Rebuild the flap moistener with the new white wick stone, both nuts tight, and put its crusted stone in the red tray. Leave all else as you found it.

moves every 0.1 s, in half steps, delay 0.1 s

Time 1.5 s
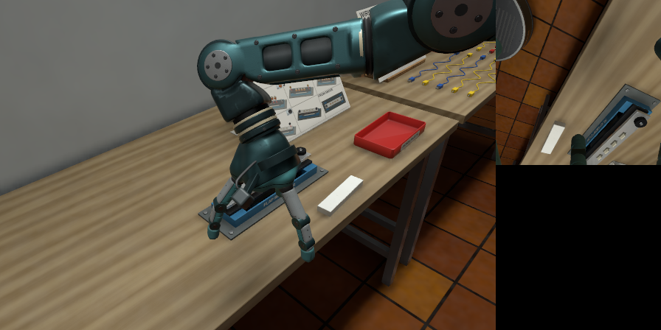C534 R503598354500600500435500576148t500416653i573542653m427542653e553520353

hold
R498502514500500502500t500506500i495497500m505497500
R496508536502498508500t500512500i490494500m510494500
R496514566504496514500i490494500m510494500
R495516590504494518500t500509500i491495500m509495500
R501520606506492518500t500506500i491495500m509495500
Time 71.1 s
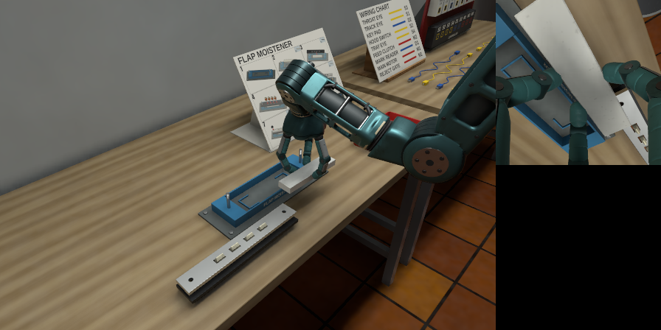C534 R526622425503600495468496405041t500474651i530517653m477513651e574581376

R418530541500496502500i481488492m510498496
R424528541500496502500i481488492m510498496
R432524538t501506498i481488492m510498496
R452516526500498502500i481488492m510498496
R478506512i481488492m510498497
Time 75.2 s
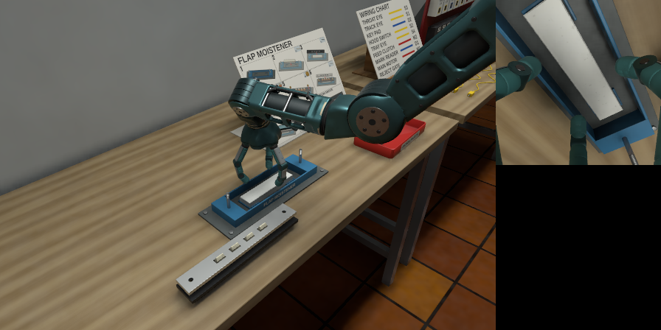C534 R505633436505600494470495405079t500452653i541524652m458524653e553569387

R480470432504498502500t500498500
R477474420504498502500
R475486412
R473498410
R473504410
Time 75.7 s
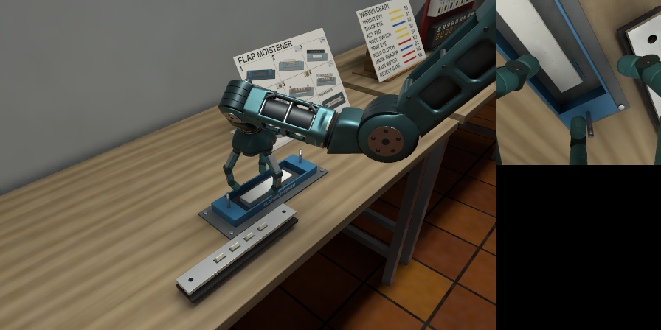C534 R499627415503600497472498404083t500450653i543525652m457525653e553573376

R473504410
R473504410
R473502412
R475502416
R479502426
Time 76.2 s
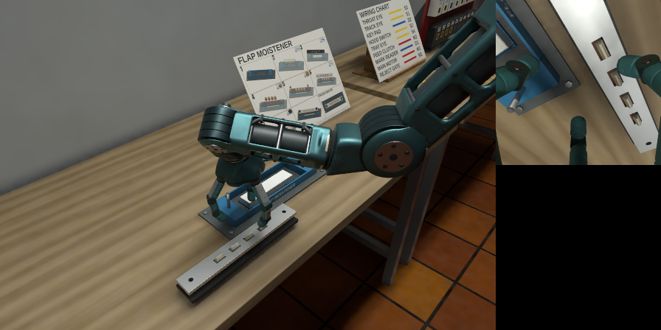C534 R491628391503600497471498404083t500450653i543525652m457525653e550571367

R486502456
hold
R500500500
hold
R500502500
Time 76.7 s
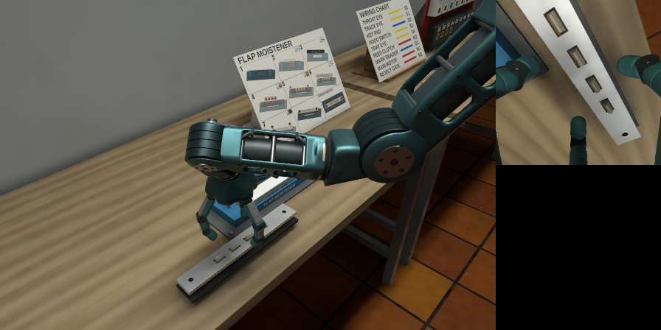C534 R489628383503600497471498404083t500450653i543525652m457525653e548571364

R500520500
R500538500
R500546500
R500544500
R500538500
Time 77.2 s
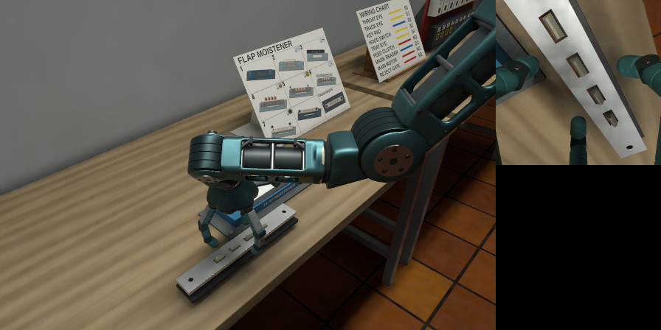C534 R489635383503600497471498404083t500450653i543525652m457525653e548570364

R500526500
R500514500
hold
hold
Rt500503500i498499500m502499500
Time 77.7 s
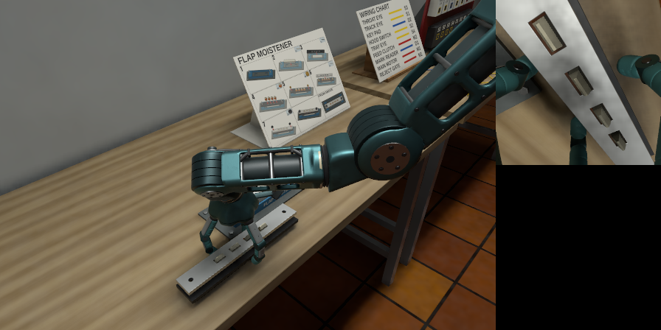C534 R489641383503600497472498404083t500450653i543525652m457525653e547570364

Rt500508500i493496500m507496500
Rt500512500i490494500m510494500
Rt500512500i490494500m511494500
Rt500505500i501500500m511494500
Rt500498500m511494500
R502500498m512493499
